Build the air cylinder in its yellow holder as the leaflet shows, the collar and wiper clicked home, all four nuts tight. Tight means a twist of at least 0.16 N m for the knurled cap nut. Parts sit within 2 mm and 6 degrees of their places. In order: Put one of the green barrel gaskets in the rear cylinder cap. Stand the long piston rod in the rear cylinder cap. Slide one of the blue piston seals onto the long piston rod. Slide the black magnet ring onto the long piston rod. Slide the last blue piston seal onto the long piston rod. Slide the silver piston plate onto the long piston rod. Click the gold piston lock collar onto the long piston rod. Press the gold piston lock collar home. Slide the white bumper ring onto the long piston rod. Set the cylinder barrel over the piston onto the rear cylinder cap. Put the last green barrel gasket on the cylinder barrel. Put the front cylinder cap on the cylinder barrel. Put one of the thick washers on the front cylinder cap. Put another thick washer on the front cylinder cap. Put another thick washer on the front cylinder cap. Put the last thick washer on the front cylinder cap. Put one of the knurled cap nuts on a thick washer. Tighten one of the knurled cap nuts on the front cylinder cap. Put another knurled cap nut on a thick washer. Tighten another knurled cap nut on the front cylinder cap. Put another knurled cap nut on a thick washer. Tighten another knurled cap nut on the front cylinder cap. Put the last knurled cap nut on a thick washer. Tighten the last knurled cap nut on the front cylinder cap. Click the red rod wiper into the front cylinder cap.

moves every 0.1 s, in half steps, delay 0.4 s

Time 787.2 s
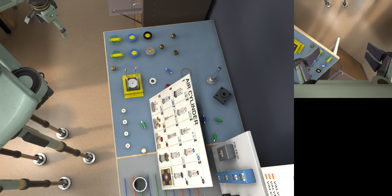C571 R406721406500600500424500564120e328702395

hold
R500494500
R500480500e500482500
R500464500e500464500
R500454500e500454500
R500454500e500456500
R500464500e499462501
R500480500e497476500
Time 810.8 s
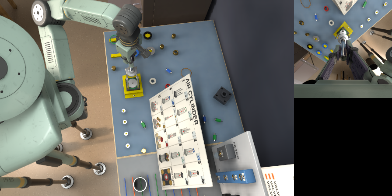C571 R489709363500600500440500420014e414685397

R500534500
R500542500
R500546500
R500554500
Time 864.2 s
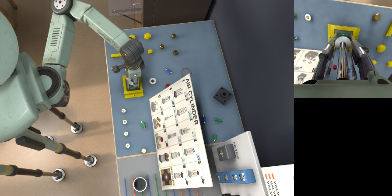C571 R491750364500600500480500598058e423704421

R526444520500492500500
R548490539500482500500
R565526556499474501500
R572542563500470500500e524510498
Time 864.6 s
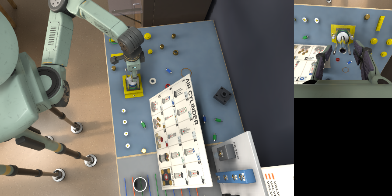C571 R491730364501600500482500598060e423694417

R575550566500470500500e527512498
R574550565501470499500
R575550563501470499500
R577550565501470499500
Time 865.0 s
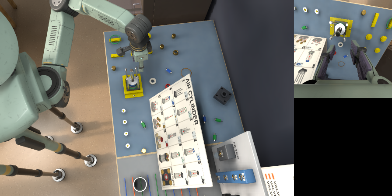C571 R501731372500600499469501595044e427695417

R575550563501472499500
R575552563501470499500
R577552565501470499500
R575550566503470497500
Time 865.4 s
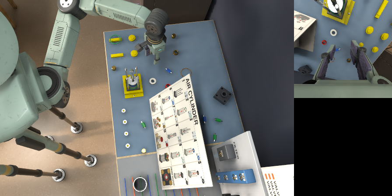C571 R517741386499600499449500586044e435698416

R574550565503470497500
R570550560501472499500
R550546541501480499500
R530542524
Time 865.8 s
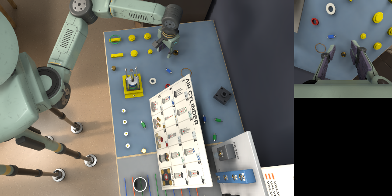C571 R534752401500600499431500572044e446704414

R511526511503496497500
R504510504
hold
hold
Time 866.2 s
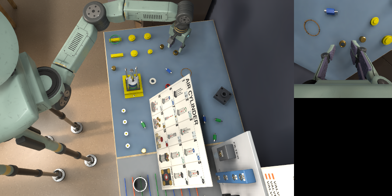C571 R544760410499600499421500561044e455709411

R500524500
R500544500
R500554500
R500544500500500500474
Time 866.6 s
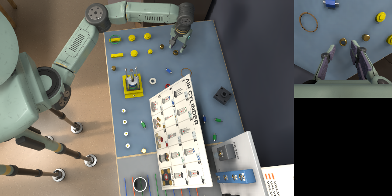C571 R545762411500600500421500561044e455709411

R499528499
R500512500
hold
hold
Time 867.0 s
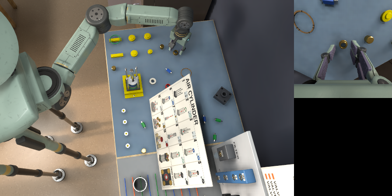C571 R545771411500600500421500561044e455714412

R500500500
hold
hold
R500488500
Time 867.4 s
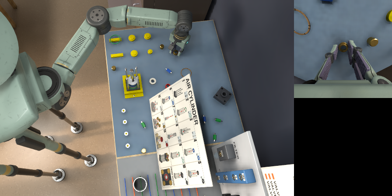C571 R545773411500600500421500561024e455715412

R499472499
R490442493500496500500
R479422485500492500500
R462420468500484500500
R442428451500476503500
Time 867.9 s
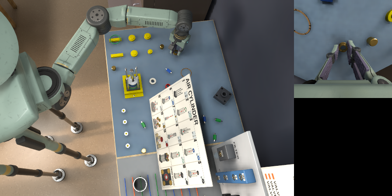C571 R545771410501600500421500561023e455713412

R432442444499474501500
R429446441499472501500
R426448438499470501500
R428448437499470501500
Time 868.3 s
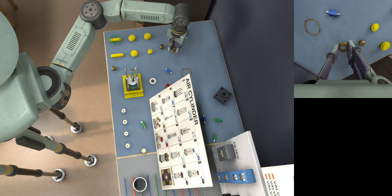C571 R536754403501600501413500549023e448704413

R429450438497470503500
R426448438497470503500
R426448438499470501500
R426448438499472501500
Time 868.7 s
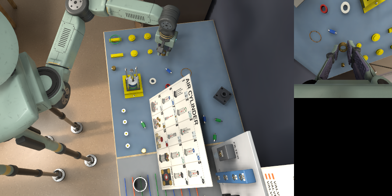C571 R521743390501600501405501530023e436696415

R426448438499472501500e465482499
R426446438497470503500e467486499
R428450440497470503500
R435460444499472501500e473480493
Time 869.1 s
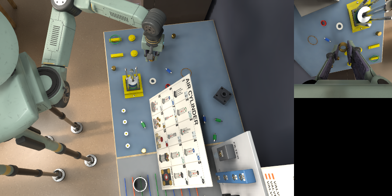C571 R508733379501600501401501512023e426687414

R453488459499480501500e492510506
R473516476499490501500e500522511
R491522492497496503500e503518508
hold
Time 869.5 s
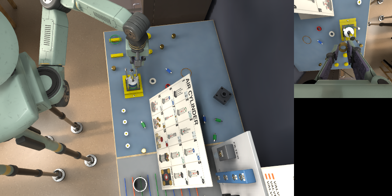C571 R492723365501600501401501489024e419683413

hold
R500500500
hold
R500504500
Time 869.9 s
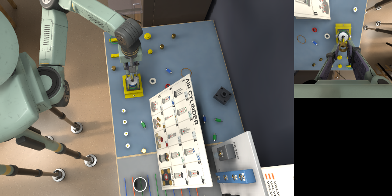C571 R490726363500600500401500486024e419686415

R499508501501498499500
R499516501
R500524500
R500528500
R500528500
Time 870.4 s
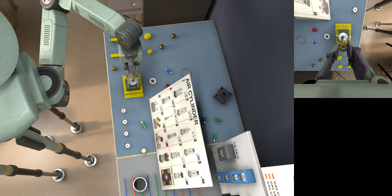C571 R489727363500600500401500486024e418687415

R500516500
hold
hold
R500500500500500500518
